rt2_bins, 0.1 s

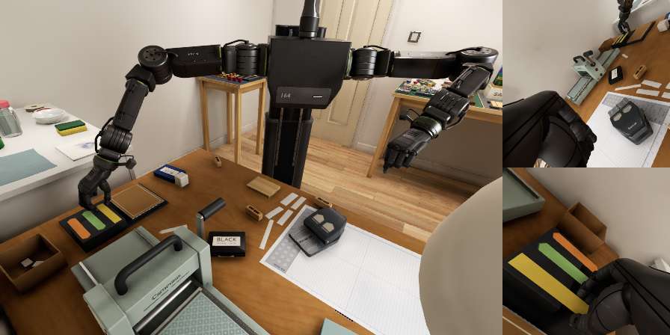R 460 -624 37, 0 0 -100, 77 -64 0, 19, tips 13 23 105, 20 54 106, 6 55 106, -8 34 55, -18 33 50. L 477 168 203, 10 -16 -98, -50 84 -19, 0, tips 18 -37 67, 14 -40 105, 5 -37 63, -9 -34 55, -19 -32 50. Base. Camera 999 -198 520, -85 2 -53, 0 100 4

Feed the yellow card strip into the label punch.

0 128 128 131 128 128 128 243 128 128 128 128 128 128 128 128 128 128 128 128 128 128 127 128 128 128 128 128 128 255 128 128 128 128 128 128 128 128 128 128 128 128 128 128 128 128 128 128
